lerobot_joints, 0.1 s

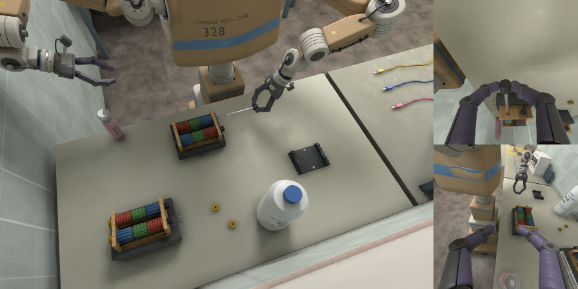R joints 46 121 -53 107 -81 77 80, 148 -424 289, 7 84 -53, 99 0 13, 40, tips 0 -29 146, 0 28 147. L joints 94 25 -109 125 -47 -10 3, 276 50 76, -1 -45 -89, 100 -2 -1, 15, tips 0 15 145, 0 -16 146. Torso joints 538. Base. Camera 766 -277 882, -42 14 -90, 32 95 0
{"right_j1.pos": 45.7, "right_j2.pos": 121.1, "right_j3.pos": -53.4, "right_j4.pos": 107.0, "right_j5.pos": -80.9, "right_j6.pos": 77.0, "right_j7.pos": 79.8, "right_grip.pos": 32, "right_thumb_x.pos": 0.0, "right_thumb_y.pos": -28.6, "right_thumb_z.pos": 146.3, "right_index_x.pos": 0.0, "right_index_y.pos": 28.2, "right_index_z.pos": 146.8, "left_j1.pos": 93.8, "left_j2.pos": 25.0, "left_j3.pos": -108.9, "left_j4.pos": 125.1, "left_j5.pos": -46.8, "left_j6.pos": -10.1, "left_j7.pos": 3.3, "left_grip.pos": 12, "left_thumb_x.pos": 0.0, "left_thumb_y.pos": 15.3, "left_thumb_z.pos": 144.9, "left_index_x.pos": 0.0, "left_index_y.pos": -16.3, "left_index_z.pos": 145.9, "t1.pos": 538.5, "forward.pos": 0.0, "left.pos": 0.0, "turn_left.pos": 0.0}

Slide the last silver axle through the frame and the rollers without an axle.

{"right_j1.pos": 45.7, "right_j2.pos": 121.1, "right_j3.pos": -53.4, "right_j4.pos": 107.0, "right_j5.pos": -80.9, "right_j6.pos": 77.0, "right_j7.pos": 79.8, "right_grip.pos": 32, "right_thumb_x.pos": 0.0, "right_thumb_y.pos": -28.6, "right_thumb_z.pos": 146.4, "right_index_x.pos": 0.0, "right_index_y.pos": 28.2, "right_index_z.pos": 147.0, "left_j1.pos": 93.5, "left_j2.pos": 22.8, "left_j3.pos": -108.4, "left_j4.pos": 124.0, "left_j5.pos": -47.0, "left_j6.pos": -10.4, "left_j7.pos": 4.5, "left_grip.pos": 0, "left_thumb_x.pos": 0.0, "left_thumb_y.pos": -15.5, "left_thumb_z.pos": 126.2, "left_index_x.pos": 0.0, "left_index_y.pos": 29.0, "left_index_z.pos": 113.9, "t1.pos": 538.5, "forward.pos": 0.0, "left.pos": 0.0, "turn_left.pos": 0.0}
